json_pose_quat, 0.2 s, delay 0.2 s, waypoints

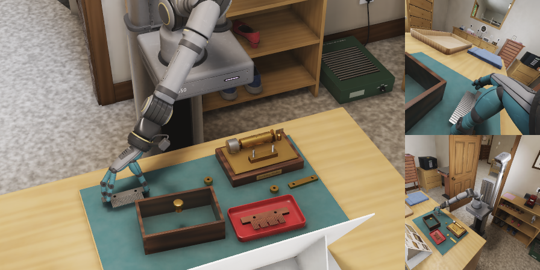R 512 -296 47, 39 -5 -92, 0 -100 6, 81, tips 13 -10 103, 20 89 104, 6 90 105. Base. Camera 1693 -472 1221, -73 23 -65, 33 94 -3
{"arm": {"position": [0.512, -0.296, 0.047], "rotation": [0.028, 0.980, 0.004, 0.197], "gripper": 0.081, "thumb": [0.013, -0.010, 0.103], "index": [0.020, 0.089, 0.104], "middle": [0.006, 0.090, 0.105]}, "base": [0.000, 0.000, 0.000]}

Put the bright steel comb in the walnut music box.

{"arm": {"position": [0.512, -0.296, 0.032], "thumb": [0.013, -0.011, 0.103], "index": [0.020, 0.089, 0.105]}, "base": [0.000, 0.000, 0.001]}
